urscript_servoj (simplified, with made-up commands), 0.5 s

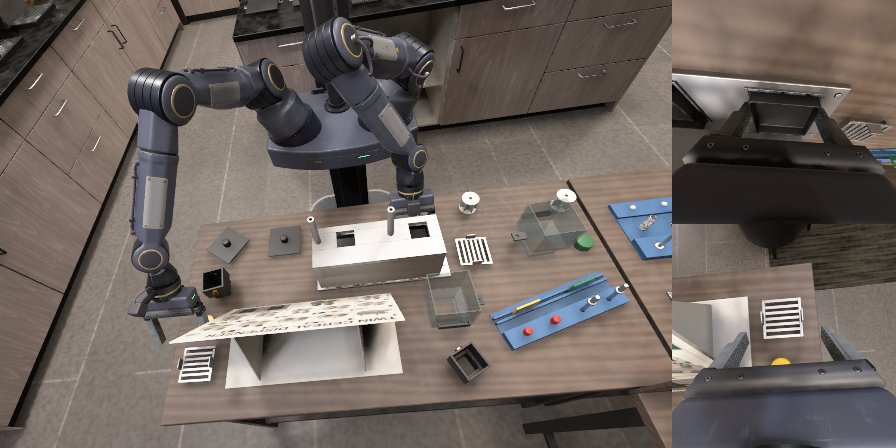R joints 9 54 -27 73 45 21 119, 658 -418 92, 55 -1 -84, -1 -100 0, 104. L joints -47 73 -51 131 149 35 -122, 413 165 29, 46 0 -89, 0 100 0, 89. Torso joints 572. Base. Camera 896 22 832, -56 -7 -83, 6 99 -13
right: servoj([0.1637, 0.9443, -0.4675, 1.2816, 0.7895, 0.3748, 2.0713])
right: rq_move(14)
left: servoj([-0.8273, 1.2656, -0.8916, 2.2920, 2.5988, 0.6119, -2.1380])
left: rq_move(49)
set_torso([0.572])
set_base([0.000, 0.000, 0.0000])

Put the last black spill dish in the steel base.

right: servoj([0.1716, 0.9929, -0.4648, 1.2367, 0.7972, 0.3704, 2.0831])
left: servoj([-0.8307, 1.2757, -0.8920, 2.2873, 2.5977, 0.6126, -2.1272])
left: rq_move(14)
